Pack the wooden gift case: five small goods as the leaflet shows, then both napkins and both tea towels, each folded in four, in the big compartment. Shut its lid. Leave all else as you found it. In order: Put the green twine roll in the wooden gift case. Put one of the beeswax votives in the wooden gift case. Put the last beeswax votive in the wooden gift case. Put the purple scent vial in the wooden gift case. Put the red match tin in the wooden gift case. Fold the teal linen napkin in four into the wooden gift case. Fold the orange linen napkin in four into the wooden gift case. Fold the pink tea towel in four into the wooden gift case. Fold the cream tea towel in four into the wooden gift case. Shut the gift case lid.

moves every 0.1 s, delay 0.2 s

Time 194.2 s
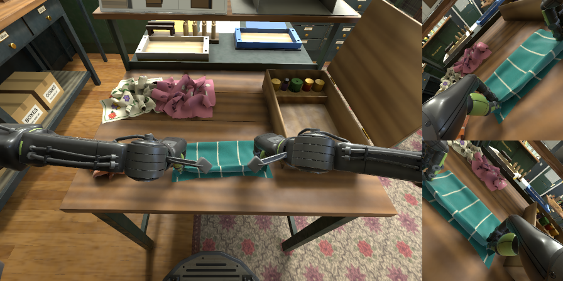C552 R540621325499600500472499596000t513542625i520552626m503551626r488543620l472548609e625568281 L483621321500600499486500401000t516460625i519448626m508451627r487453622l472451610e405565298 E500552

R504505493500497500500 L502504492
R504506494 L502506493
R504506496 L501505495
R503505497 L501505497
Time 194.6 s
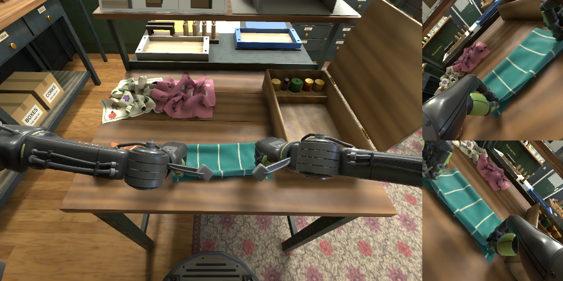C552 R542622322500600500467500595000t513542625i520552626m503551626r488543620l472548609e626568279 L484622318500600500486500401000t516460625i519448626m508451627r487453622l472451610e406565299 E500552

hold
R502502499
hold
hold
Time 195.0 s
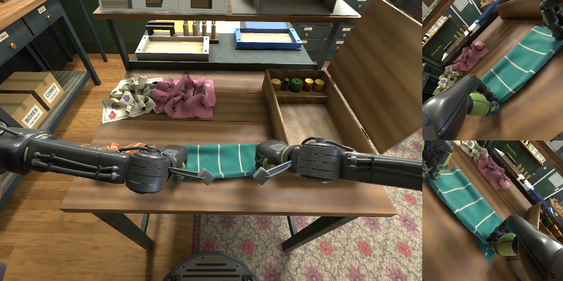C552 R542623321500600500467500595000t513542625i520552626m503551626r488543620l472548609e627569278 L484623317500600499486500401000t516460625i519448626m508451627r487453622l472451610e407567299 E500552

R502501500500499500500t506532485m501490495r500501500l500501500 Lt503467484i500516493r500499500
Rt504521490i500491496m501496496r499507501l499505501 L500501499501499501500t502477489i500509496m497504496r500494500l499495500
Rt503500498i500505499m501508499r499516502l498516501 Lt500498497i501496499m497492499r499483502l499488501
Rt502484500i500514499m501514499r499519502l500520500 L501501499500500500500t499513499i501487500m497484499r500484500l500482500
Rt502481500i500514500m501514499r500518501 L501500499t499516500i501486500m498484500
Ri500512500m500510500 Lt499515501i501487500m499488500r501493499l501494499
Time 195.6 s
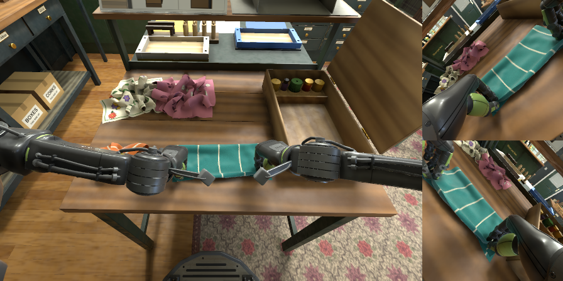C552 R542623321500600500467500594000t514543624i521554626m503554626r488551621l471555610e627569278 L484623317499600500487500401000t516459624i520445626m506448626r487446622l471445610e407567299 E500552

Rt500494500i500505500l501503499 Lt500506500i501495499r501494500l501495499
Rr500502500 Lr500496500
Ri500499500
Rt500501500i500499500
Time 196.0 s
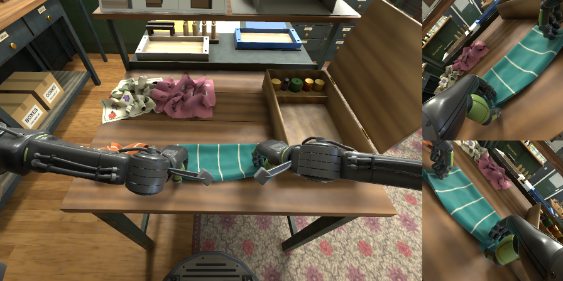C552 R542623321500600500467500594029t515525624i521569625m504568625r487568622l472570609e627569278 L484623317500600500487500401028t515475624i521431625m504432625r488433622l472432609e407567299 E500552

hold
hold
R501494499 L502494499
R501487499 L501486500
R501482501500498500500 L498479504
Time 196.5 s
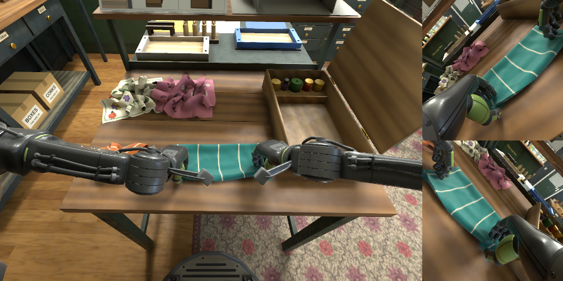C552 R542623321500600500467500594028t515525624i521568625m504569625r487569622l472571609e627569278 L484623317500600500487500401029t515475624i521431625m504431625r487431622l473429609e407567299 E500552

R501480504500496500500e497486511 L493476508500501500500
R501482507500493500500 L488477513500503500500
R501487510500491500500 L484480516500503500500
R501490511500490500500 L482482518500503500500
